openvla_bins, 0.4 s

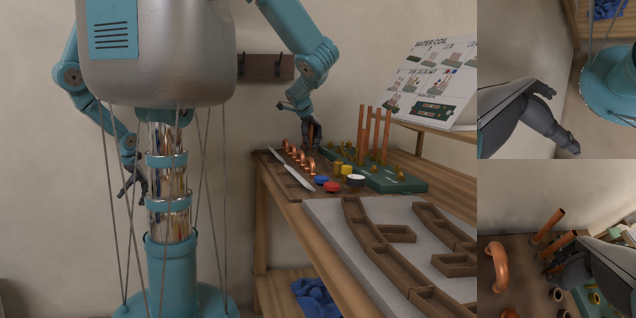R 275 -53 1291, -4 98 20, 80 -9 59, 8, tips 15 35 124, 21 59 125, 4 58 125. L -397 149 1243, -28 94 -22, -44 -32 -84, 96, tips 15 12 123, 21 -106 124, 4 -106 125. Base. Camera 1078, 0 -97 -25

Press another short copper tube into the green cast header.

128 124 127 128 128 128 0 128 128 128 128 128 128 128 127 128 128 128 128 128 128 128 255 128 128 128 128 128 128 128 128 128 128 128 128
